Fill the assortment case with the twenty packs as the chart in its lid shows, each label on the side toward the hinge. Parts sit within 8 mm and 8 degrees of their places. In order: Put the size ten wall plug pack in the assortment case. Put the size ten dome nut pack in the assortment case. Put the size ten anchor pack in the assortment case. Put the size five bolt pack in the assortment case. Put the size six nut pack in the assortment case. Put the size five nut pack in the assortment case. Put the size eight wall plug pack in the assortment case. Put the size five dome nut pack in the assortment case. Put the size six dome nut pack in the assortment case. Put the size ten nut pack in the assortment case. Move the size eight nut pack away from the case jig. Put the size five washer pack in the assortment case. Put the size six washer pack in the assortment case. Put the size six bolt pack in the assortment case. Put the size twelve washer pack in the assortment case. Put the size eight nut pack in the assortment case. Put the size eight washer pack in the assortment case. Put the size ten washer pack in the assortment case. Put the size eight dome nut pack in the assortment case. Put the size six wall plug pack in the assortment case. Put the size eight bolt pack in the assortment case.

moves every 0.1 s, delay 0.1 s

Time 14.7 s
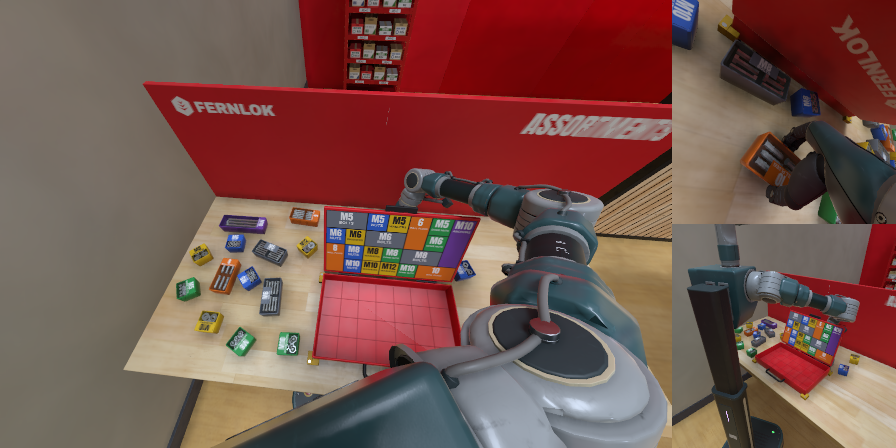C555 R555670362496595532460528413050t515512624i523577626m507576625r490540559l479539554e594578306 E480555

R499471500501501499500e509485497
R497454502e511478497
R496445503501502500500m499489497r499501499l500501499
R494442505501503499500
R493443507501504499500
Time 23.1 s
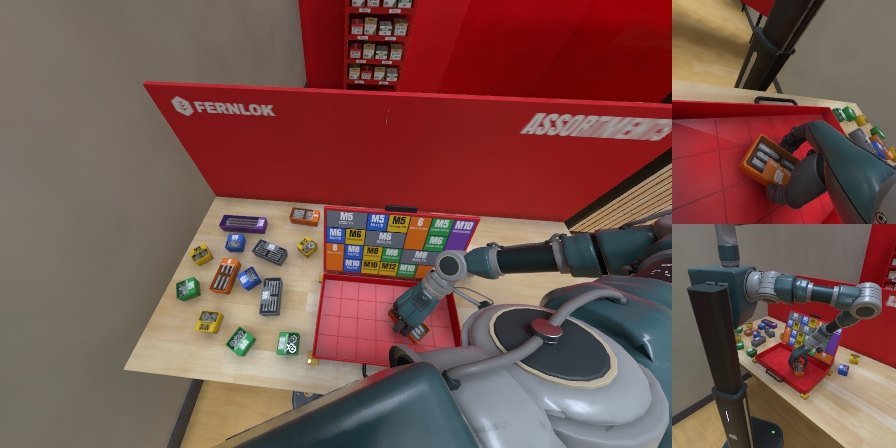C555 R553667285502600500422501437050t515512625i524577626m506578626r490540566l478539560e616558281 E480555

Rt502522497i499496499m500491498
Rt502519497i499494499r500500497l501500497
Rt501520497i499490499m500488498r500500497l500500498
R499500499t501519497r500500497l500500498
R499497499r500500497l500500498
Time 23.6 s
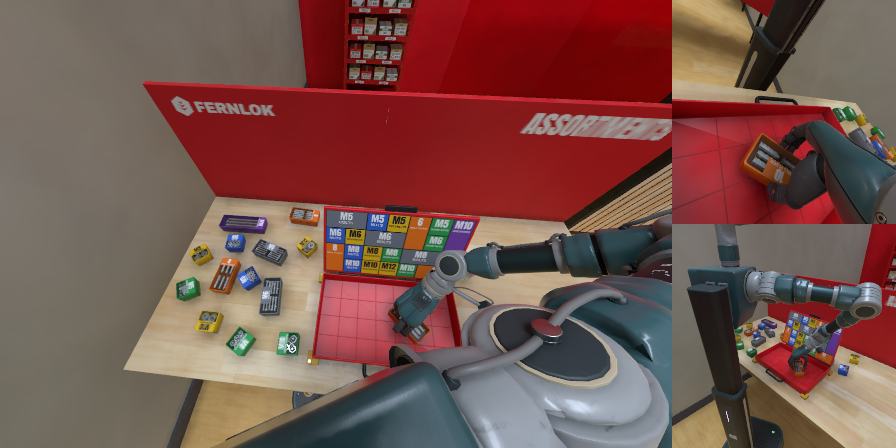C555 R553667285502600500422502437048t515515624i523578625m507578625r490540562l479539556e616558281 E480555

R500485499499497501500i500491499r500500497l501501498
R501473498498492503500
R505467494495482505500t501520497i499492499r500501497l500501498
R510469489492473507500
R515478483489469507500
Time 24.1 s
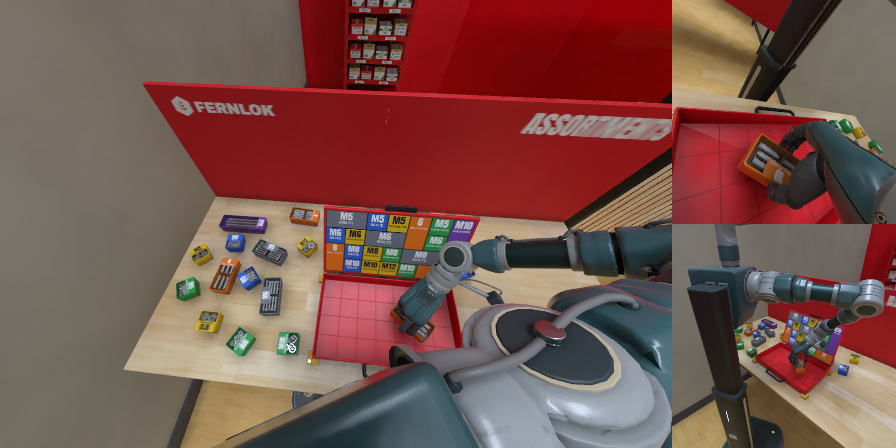C555 R554658284498600497432496427048t515515624i524578625m507578626r490541558l479541553e618554277 E480555

R520487478488468506500m499489497r499501499l500501498
R523494476487467504500
R523499475488470503500
R520504475492480501500r500502499
R517505478496491500500
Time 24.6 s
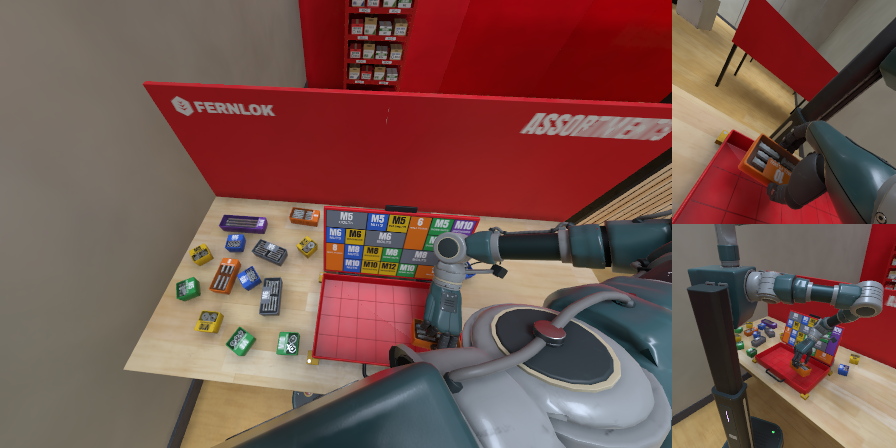C555 R564651273495596474482473405048t515515624i523578625m506578626r490542556l478542551e616556280 E480555

R510503487
R503501495
hold
hold
hold
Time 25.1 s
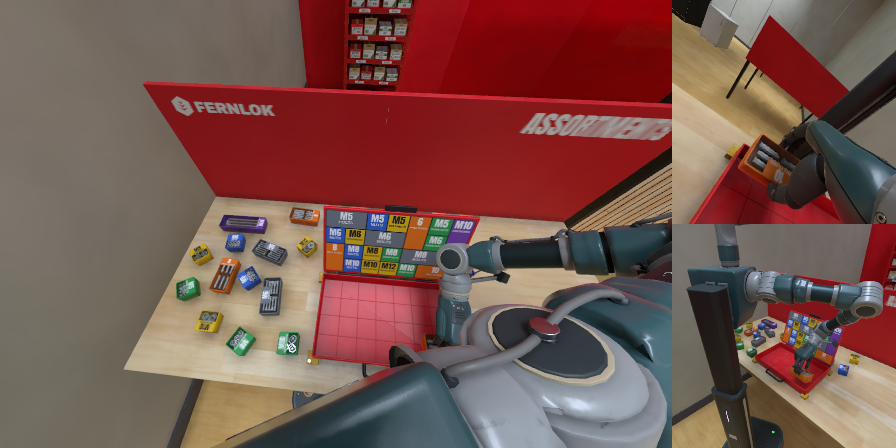C555 R569653267497595470490470405048t515515624i523578625m506578626r490543556l478542551e617556280 E480555

R499501499
R499507499499499500500
R499515499499498499500
R499520499
R500522498
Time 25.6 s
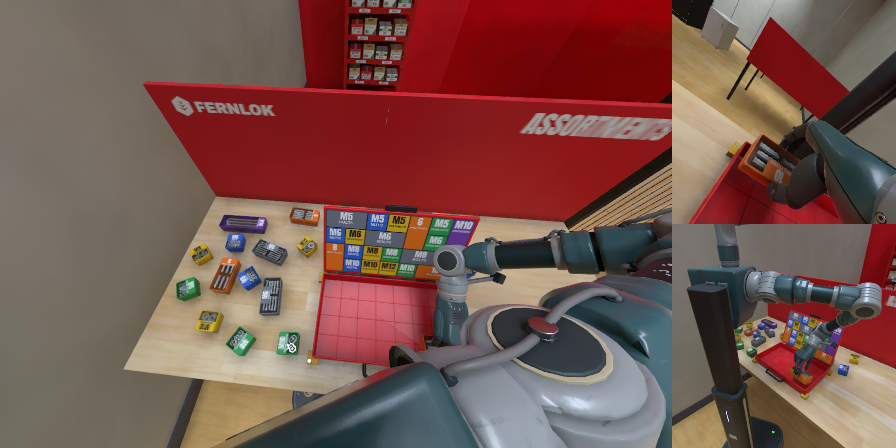C555 R569656267498595469491469405048t515515624i523578625m506578626r490543556l478542551e615558282 E480555

R501519497e494508511
R502515496
R501509498
R501505497
R500502498
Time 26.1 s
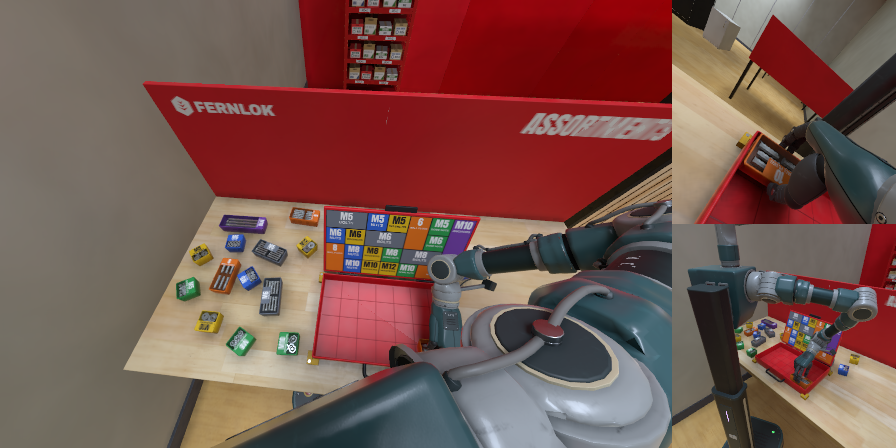C555 R570665266499595469491469405048t515515624i523578625m506578626r490543556l478542551e613563287 E480555

Rt500520497i500492499
hold
hold
R499500498t500510499i500496500m500494499
R499499497t501500500i499500500m500499500
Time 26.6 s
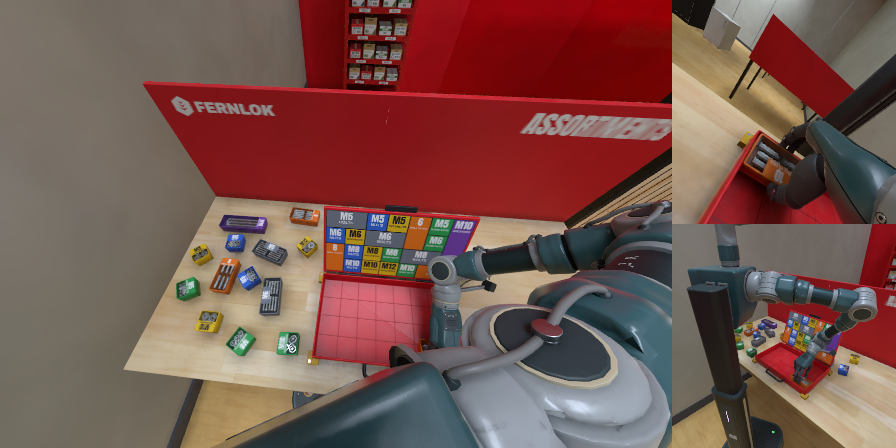C555 R570666266499595469491469405048t515514624i524578625m506578625r490543556l478542551e613563287 E480555

R499499497t500499500i500501500m500501500
R499499496t500499500i500502500m500502500
R499498494t500499500i500502500m500502500
R499498492t500498500i500503500m500503500
R499498490t500492500i500508500m500510500r500498504l500499503
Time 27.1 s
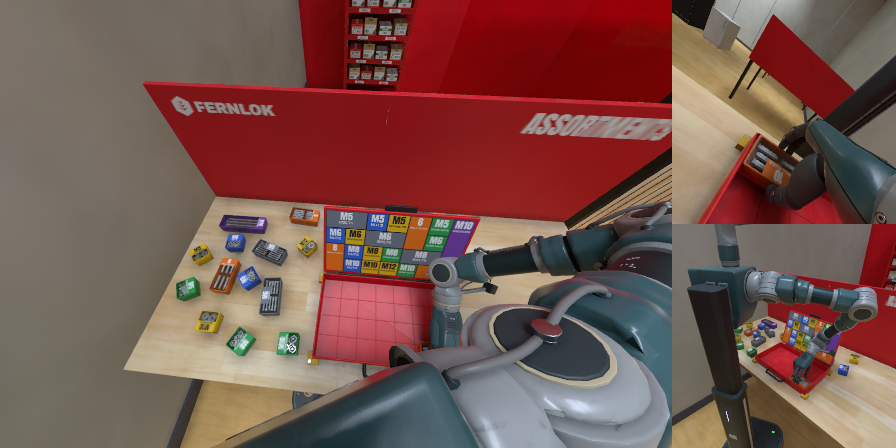C555 R570665264499595469492469405054t515511625i523580626m506579626r490543556l478542551e613563287 E480555

R499498490t500490500i500510500m500512500r500499503
R499499492r500498507l501498506
R499500494t500497500m500503500r500500504l500499503
R499499496r500500504
R499497498t500501500r500500502l500500502
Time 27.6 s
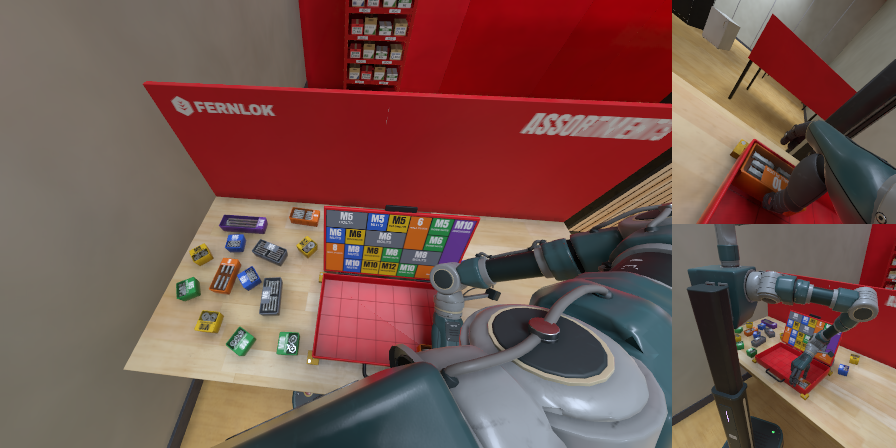C555 R570665260499595469491469405076t515501624i523591626m506592626r490541563l478540556e613562286 E480555

R499492501t500502500r500500502
R498486503500499501500t500503500
R492485507502497500500r500499501l501500501
R483487511504495500500t500501500r500499501
R471490518505492500500l500500501
